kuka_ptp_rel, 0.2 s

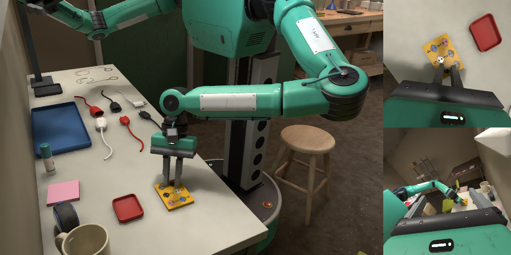R joints 64 34 -44 87 -44 67 -40, 625 -66 429, -17 98 -7, 94 14 -31, 110. L joints 53 56 -75 111 -133 84 96, 546 328 24, 24 20 -95, 64 -77 0, 18. Torso joints 642. Camera 898 854 527, -55 -69 -48, -79 62 1

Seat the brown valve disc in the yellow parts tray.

L: PTP_REL {A1 0.18, A2 0.06, A3 0.13, A4 0.13, A5 0.21, A6 0.22, A7 -0.08}
L: GRIP(30.2)
